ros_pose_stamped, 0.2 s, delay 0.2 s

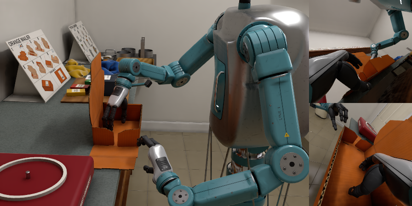R 496 -28 821, 1 2 -100, 48 88 2, 70, tips 15 4 124, 21 89 126, 4 89 125. L 382 213 822, 49 -79 -37, -19 31 -93, 60, tips 15 -9 125, 21 -84 125, 4 -84 125. Base. Camera 362 1126 1317, 0 -94 -33, -100 -1 4
right_pose: {position: {x: 0.4959, y: -0.0279, z: 0.8206}, orientation: {x: 0.247, y: 0.969, z: 0.010, w: 0.003}}
right_gripper: {position: 0.0700}
right_thumb: {thumb_x: 0.0152, thumb_y: 0.0043, thumb_z: 0.1242}
right_index: {index_x: 0.0208, index_y: 0.0891, index_z: 0.1256}
right_middle: {middle_x: 0.0041, middle_y: 0.0895, middle_z: 0.1252}
left_pose: {position: {x: 0.3822, y: 0.2127, z: 0.8216}, orientation: {x: -0.226, y: 0.796, z: -0.540, w: 0.155}}
left_gripper: {position: 0.0602}
left_thumb: {thumb_x: 0.0150, thumb_y: -0.0091, thumb_z: 0.1248}
left_index: {index_x: 0.0211, index_y: -0.0842, index_z: 0.1252}
left_middle: {middle_x: 0.0044, middle_y: -0.0844, middle_z: 0.1253}
base: {forward: 0.0000, left: 0.0000, turn_left: 0.000}

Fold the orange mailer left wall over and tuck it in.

right_pose: {position: {x: 0.4963, y: -0.0282, z: 0.8075}, orientation: {x: 0.246, y: 0.969, z: 0.010, w: 0.004}}
right_gripper: {position: 0.0699}
right_thumb: {thumb_x: 0.0153, thumb_y: 0.0041, thumb_z: 0.1242}
right_index: {index_x: 0.0208, index_y: 0.0893, index_z: 0.1256}
right_middle: {middle_x: 0.0040, middle_y: 0.0901, middle_z: 0.1251}
left_pose: {position: {x: 0.4381, y: 0.2190, z: 0.8190}, orientation: {x: -0.232, y: 0.775, z: -0.563, w: 0.168}}
left_thumb: {thumb_x: 0.0149, thumb_y: -0.0086, thumb_z: 0.1243}
left_index: {index_x: 0.0211, index_y: -0.0843, index_z: 0.1252}
left_middle: {middle_x: 0.0044, middle_y: -0.0846, middle_z: 0.1256}
base: {forward: 0.0000, left: -0.0001, turn_left: 0.000}
